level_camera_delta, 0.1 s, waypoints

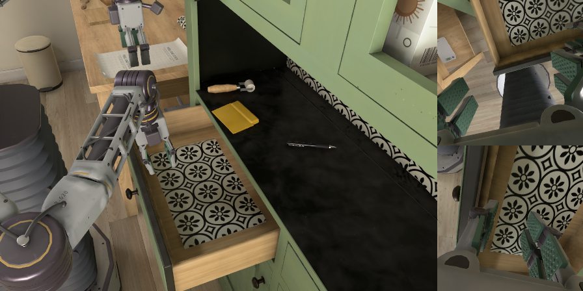R -153 632 695, 12 99 5, 92 -13 37, 46. L -221 428 891, 0 100 0, 37 0 -93, 112. Camera 1490, 0 64 77, 100 0 0

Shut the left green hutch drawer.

R496487499500500500501 L500500500500500500500
